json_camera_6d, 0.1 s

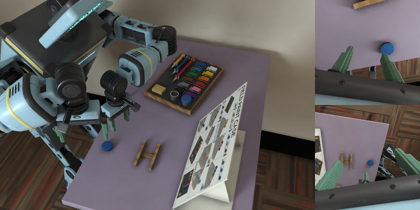R -208 88 947, 0 70 72, -100 5 -5, 110. L -144 69 1277, 2 69 72, -70 53 -49, 58. Base. Camera 1060, -1 -70 -71
{"right": {"position": [-0.208, 0.088, 0.947], "rotation": [0.075, 0.714, -0.696, -0.997, 0.053, -0.052], "gripper": 0.110}, "left": {"position": [-0.144, 0.069, 1.277], "rotation": [0.716, 0.497, -0.490, -0.698, 0.525, -0.487], "gripper": 0.058}, "base": [0.000, 0.000, 0.000]}

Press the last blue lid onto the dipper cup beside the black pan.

{"right": {"position": [-0.208, 0.088, 0.947], "rotation": [0.075, 0.715, -0.696, -0.997, 0.054, -0.052], "gripper": 0.110}, "left": {"position": [-0.182, 0.094, 1.265], "rotation": [0.688, 0.516, -0.511, -0.726, 0.499, -0.473], "gripper": 0.058}, "base": [0.000, 0.000, 0.000]}
